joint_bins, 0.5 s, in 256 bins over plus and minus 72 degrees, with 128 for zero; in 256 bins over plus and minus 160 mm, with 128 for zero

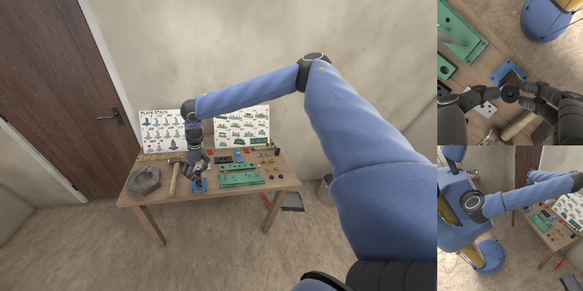R joints 104 26 -111 113 -70 7 53, 666 -41 901, -3 3 -100, -55 83 4, 31, tips 0 -28 159, 15 26 160, -15 26 160. Torso joints 671. Base. Head -14 38. Camera 141 -25 1499, 76 -19 -62, -24 -97 0

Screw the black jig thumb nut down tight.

134 124 121 127 132 133 37 52 128 128 128 128 128 128 128 128 128 126 128 128 128 128 128
